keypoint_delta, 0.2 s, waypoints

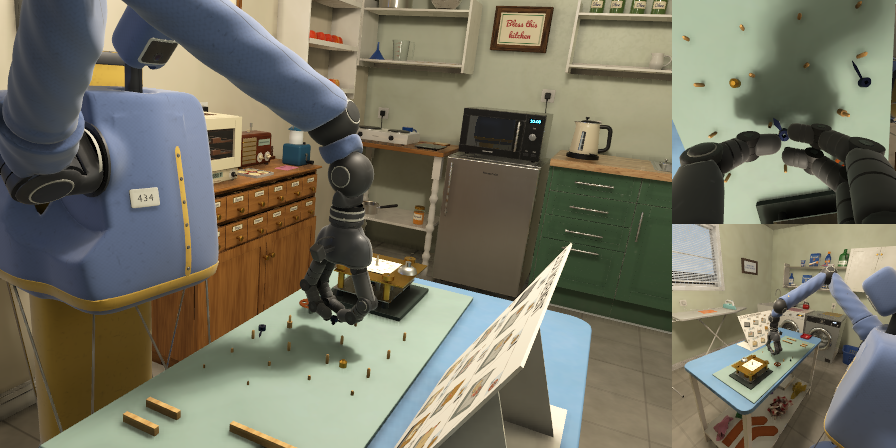R 35 421 897, -1 100 1, -76 -1 65, 3, tips 0 -15 159, 15 13 161, -15 9 159. Base. Camera 472, 2 26 96, 100 -8 0

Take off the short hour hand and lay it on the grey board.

R487519471498500501504501494t500503499i500496498m500500500 B500500500
